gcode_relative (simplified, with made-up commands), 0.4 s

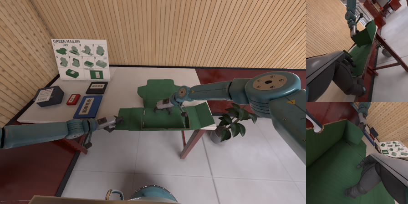R 552 -34 797, 14 -1 -99, 12 99 0, 50, tips 13 2 124, 14 90 125, 6 43 72. L 462 223 774, 28 -29 -92, -55 73 -40, 26, tips 16 -19 107, 16 -75 107, 6 -43 75. Base. Head 3 49. Camera 144 4 1358, 66 3 -75, 5 -100 0

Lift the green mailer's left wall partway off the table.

T1 G91 G1 X0.0 Y0.0 Z0.0 A0.0 B0.0 C0.0 S49.7
T2 G91 G1 X1.6 Y-20.5 Z-0.8 A0.0 B0.0 C0.0 S25.8
